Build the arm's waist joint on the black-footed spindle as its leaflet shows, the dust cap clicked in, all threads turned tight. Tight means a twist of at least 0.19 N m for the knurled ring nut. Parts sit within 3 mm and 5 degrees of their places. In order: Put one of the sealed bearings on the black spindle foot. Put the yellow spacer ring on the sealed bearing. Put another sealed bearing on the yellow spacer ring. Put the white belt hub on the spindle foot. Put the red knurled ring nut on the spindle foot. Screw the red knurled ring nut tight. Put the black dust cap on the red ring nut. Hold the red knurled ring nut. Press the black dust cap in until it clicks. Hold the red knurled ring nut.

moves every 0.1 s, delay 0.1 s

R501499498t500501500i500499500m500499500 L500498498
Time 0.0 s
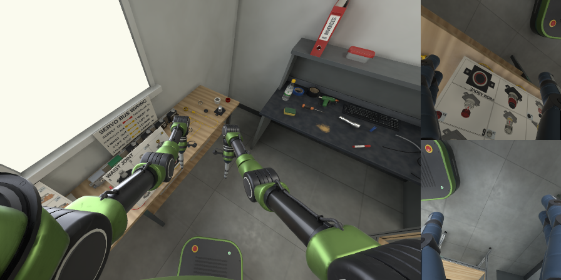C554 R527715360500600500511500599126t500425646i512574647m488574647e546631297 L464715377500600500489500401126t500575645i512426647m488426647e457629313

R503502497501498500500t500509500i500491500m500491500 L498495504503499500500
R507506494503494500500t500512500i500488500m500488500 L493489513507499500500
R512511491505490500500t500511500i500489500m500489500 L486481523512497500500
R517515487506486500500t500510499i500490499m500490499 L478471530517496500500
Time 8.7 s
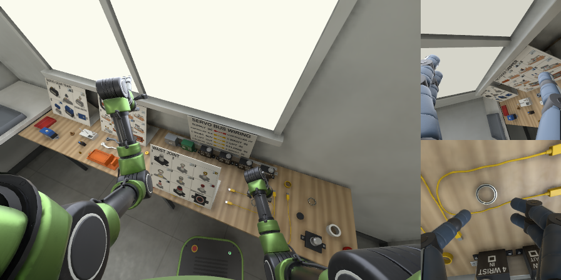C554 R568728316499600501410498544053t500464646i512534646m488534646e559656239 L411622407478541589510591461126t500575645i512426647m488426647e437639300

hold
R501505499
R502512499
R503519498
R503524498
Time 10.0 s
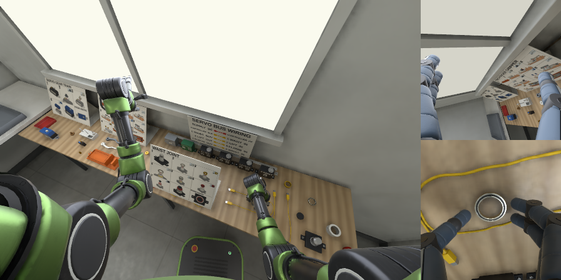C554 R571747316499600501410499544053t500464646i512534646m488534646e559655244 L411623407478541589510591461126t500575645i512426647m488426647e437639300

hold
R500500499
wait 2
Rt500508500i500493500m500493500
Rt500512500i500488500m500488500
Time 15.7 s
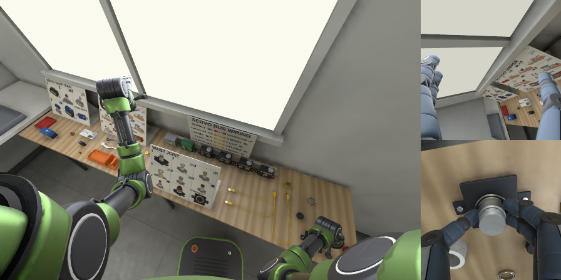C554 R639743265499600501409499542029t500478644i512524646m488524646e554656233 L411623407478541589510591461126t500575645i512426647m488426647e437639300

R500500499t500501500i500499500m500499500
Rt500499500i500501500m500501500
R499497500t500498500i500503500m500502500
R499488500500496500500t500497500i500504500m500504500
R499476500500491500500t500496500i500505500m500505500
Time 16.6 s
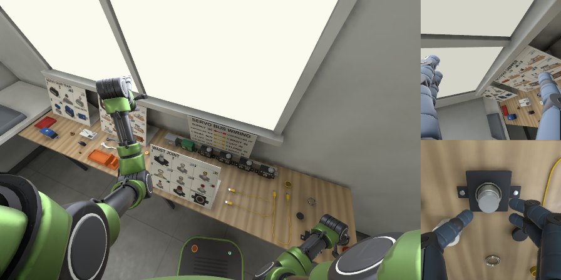C554 R639730268499600500403499525050t500466645i512533646m488533646e550655230 L411623407478541589510591461126t500575645i512426647m488426647e437639300

R491496557500477501500
R491502562500477501500
R491504563501477501500
R491504563501477500500
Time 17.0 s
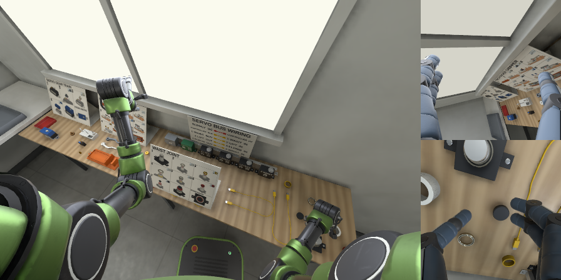C554 R636728288499600499400499497052t500465646i512534646m488534646e554656231 L411623407478541589510591461126t500575645i512426647m488426647e436639300

R490504562501477500500
R490504562501477500500
R490504562501477501500
R490504563501477501500
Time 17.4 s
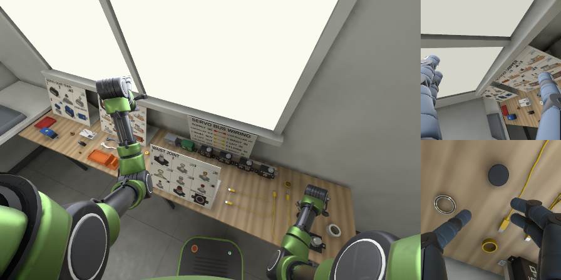C554 R633730309499600499405499470052t500465646i512534646m488534646e561656238 L411623407478541589510591461126t500575645i512426647m488426647e437639300

R490504563501477500500
R490505562501477500500
R491509556501478500500
R492515548501478501500
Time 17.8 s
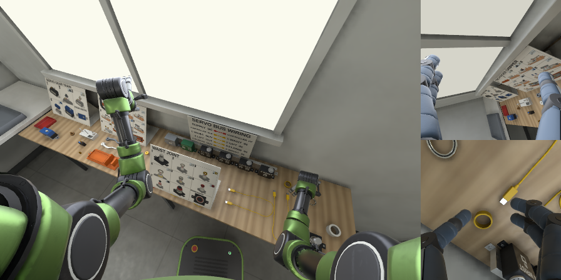C554 R629732331499600498416499445052t500465646i512534646m488534646e569654250 L411623407478541589510591461126t500575645i512426647m488426647e436639300

R495520533501481500500
R497521520501484500500
R499515508501490500500
hold
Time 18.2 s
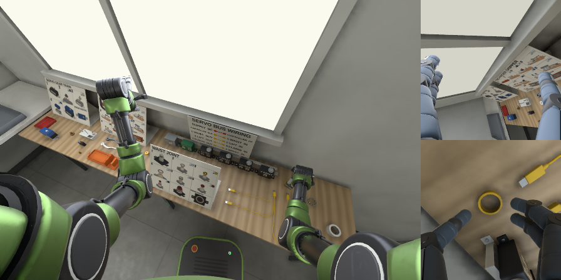C554 R627739343499600498431498428052t500465646i512534646m488534646e574651261 L411623406478541589510591461126t500575645i512426647m488426647e436639299

hold
hold
hold
hold
R499505499500498500500
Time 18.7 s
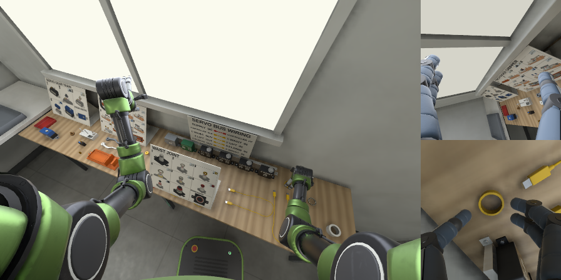C554 R628740343499600499432499426052t500465646i512534646m488534646e575651262 L411623406478541589510591461126t500575645i512426647m488426647e436639299

R499510499500497500500
R499515499500496500500
R500516500500495500500
R500515499500495500500
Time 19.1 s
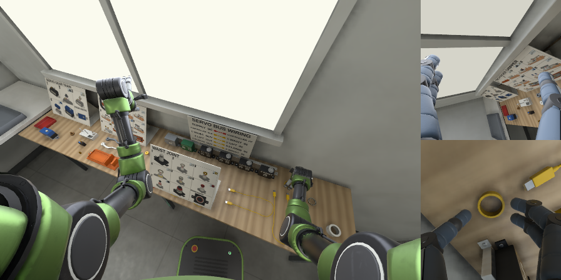C554 R627743343499600499434499424052t500465646i512534646m488534646e576650263 L411623406478541589510591461126t500575645i512426647m488426647e436639299

R500511499500495500500
R500506499
hold
hold
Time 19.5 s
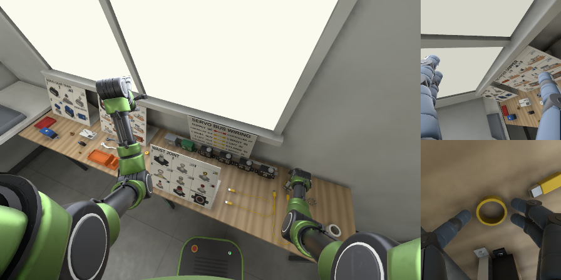C554 R627747343499600498439498421052t500465646i512534646m488534646e577649265 L411623406478541589510591461126t500575645i512426647m488426647e436639299

hold
hold
hold
R499499499
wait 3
Rt500504500i500496500m500496500
Rt500512500i500488500m500488500
Rt500512500
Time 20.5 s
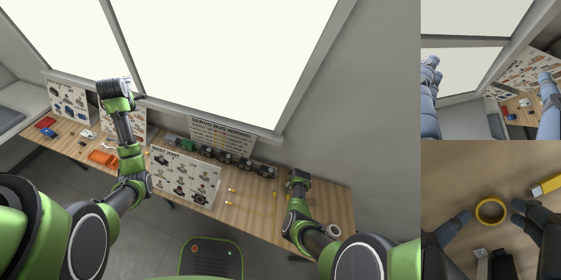C554 R627747343499600499439498421051t500465646i512534646m488534646e577649265 L411623406478541589510591461126t500575645i512426647m488426647e436639299

Rt500513500i500488500m500488500
Rt500501500i500499500m500499500
Rt500505498i500497499m500497499
Rt500509496i500493497m500494497
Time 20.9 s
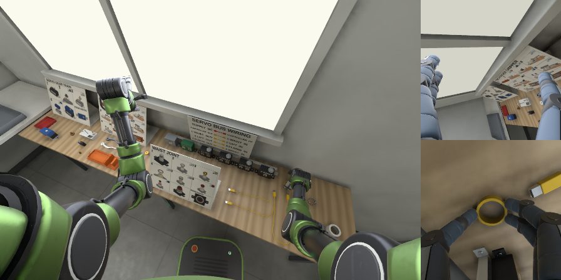C554 R627747343499600499439498421036t500473647i512526647m488526647e577649265 L411623406478541589510591461126t500575645i512426647m488426647e436639299

Rt500513495i500491497m500492497
hold
R500496500t500511497i500490498m500491498
R500491499
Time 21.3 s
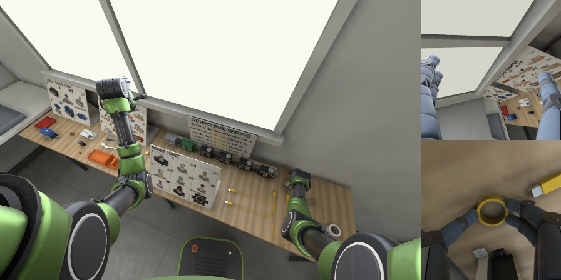C554 R627748343499600498439498421034t500475645i512527647m488526646e577649265 L411623406478541589510591461126t500575645i512426647m488426647e436639299

R499481499501503500500
R500472497501507500500
R502463487500511500500
R504461473500514500500
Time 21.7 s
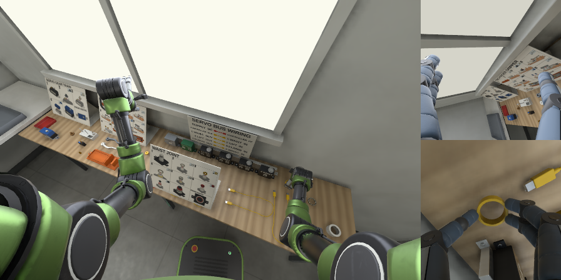C554 R627741343499600499435499424034t500475645i512526647m488526646e575650262 L411623406478541589510591461126t500575645i512426647m488426647e436639299

R507469455500516500500
R509480441500517500500
R510490433499517500500
R511493431499517500500
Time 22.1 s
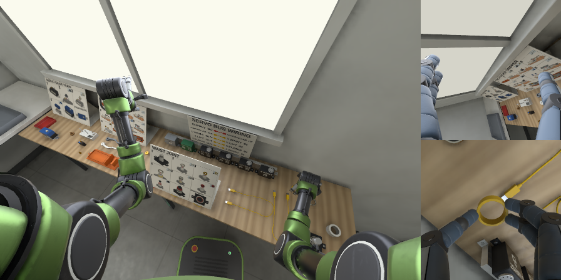C554 R629731328499600500422499437034t500475645i512526647m488526646e569654250 L411623406478541589510591461126t500575645i512426647m488426647e436639299

R511494431499517500500
R511494431500517500500
R510494431500517500500
R510494431499517500500
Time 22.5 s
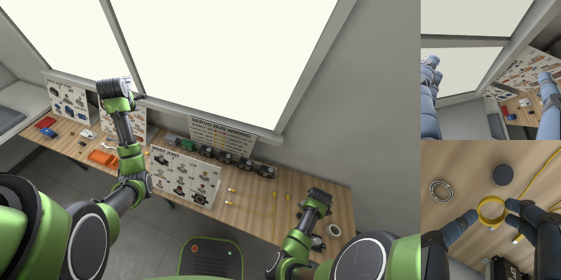C554 R633729304499600500411499454034t500475645i512526647m488526646e560656237 L411623407478541589510591461126t500575645i512426647m488426647e436639300

R510494431499517500500
R511494432499517500500
R510496434499517500500
R510498440499516500500
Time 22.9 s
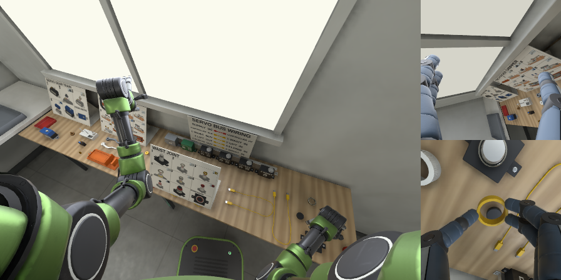C554 R637727281498600500404499473034t500475645i512526647m488526646e551655230 L411623407478541589510591461126t500575645i512426647m488426647e437639300

R507506454499514500500
R505512470499511499500
R502513484499507499500
hold
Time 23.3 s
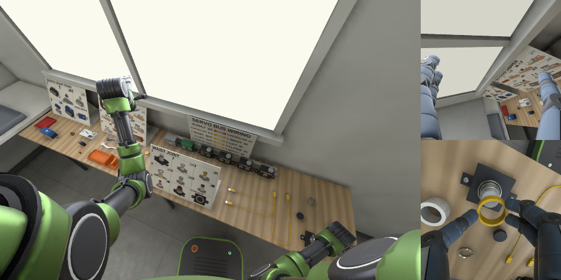C554 R639729266498600500401498489034t500475645i512526647m488526646e545655230 L411623407478541589510591461126t500575645i512426647m488426647e437639300

hold
hold
hold
R502501499497500502500
R503504499495500503500
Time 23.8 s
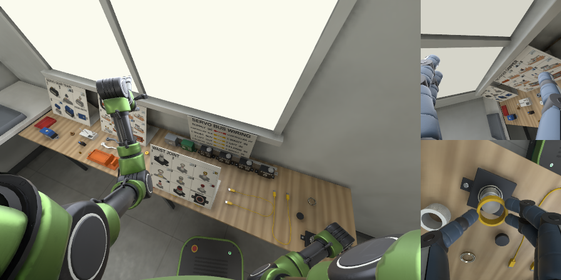C554 R639730265499600500400499491034t500475645i512526647m488526646e545655229 L411623407478541589510591461126t500575645i512426647m488426647e437639300

R503507500495500503500
R501511499
R500514499
R500516499
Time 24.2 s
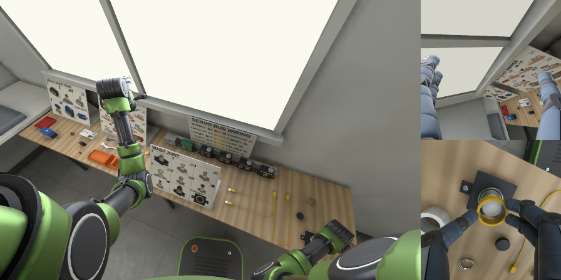C554 R639732265496600495401495491034t500475645i512526647m488526646e549655231 L411623407478541589510591461126t500575645i512426647m488426647e436639300

R500517499
R500516499
R500515499
R500513499
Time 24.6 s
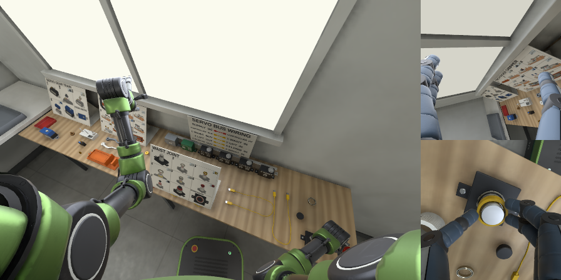C554 R639738265496600494401495491034t500475645i512526647m488526646e550655231 L411623407478541589510591461126t500575645i512426647m488426647e437639300

R500509499
hold
Rt500510498i500489497
hold
